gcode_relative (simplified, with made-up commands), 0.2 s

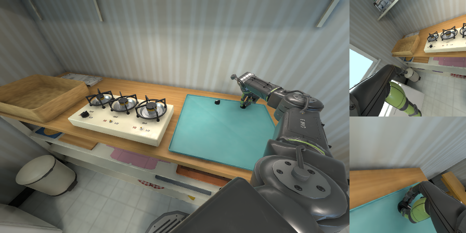R 380 -768 888, -1 -1 -100, -20 -98 1, 17, tips 15 29 125, 24 60 125, 6 64 125, -10 40 62, -21 39 56. L 303 387 1289, 0 0 -100, -100 0 0, 96, tips 15 12 123, 21 -106 124, 4 -106 125, -13 -107 122, -28 -104 102. Base. Head -32 43. Camera 91 -44 1359, 62 -38 -68, -52 -85 0

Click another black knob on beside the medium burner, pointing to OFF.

T1 G91 G1 X0.0 Y0.0 Z0.0 A0.0 B0.0 C0.0 S2.7
T1 M100 (ring) 0.1 -0.2 -2.6
T1 M100 (little) -0.6 0.1 -1.5
